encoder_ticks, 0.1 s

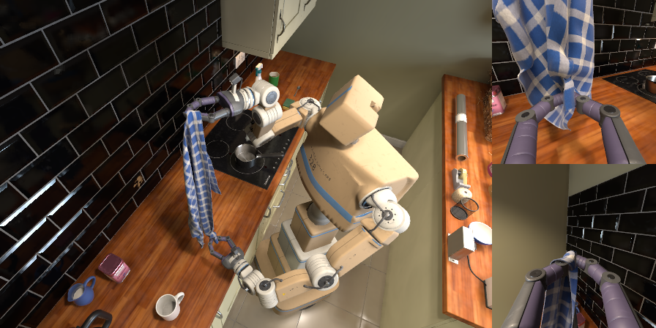R joints 93 -18 -24 81 35 -79 80, 561 -47 1706, 97 21 9, 21 -98 2, 0, tips 0 -4 146, 0 6 147. L joints 47 10 -28 36 -57 26 94, 555 32 1115, 37 -93 -5, -93 -37 0, 0, tips 0 -1 143, 0 -17 144. Torso joints 690. Camera 625 515 2165, -24 -60 -77, -94 34 3
3101,1848,1770,2974,2445,1147,2953,0,0,-4,146,0,6,147,2584,2162,1735,2461,1396,2339,3122,0,0,-1,143,0,-17,144,690

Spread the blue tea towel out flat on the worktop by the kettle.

3104,1847,1772,2973,2445,1149,2954,0,0,20,130,0,-32,120,2595,2159,1710,2421,1401,2366,3110,0,0,-20,130,0,13,128,690
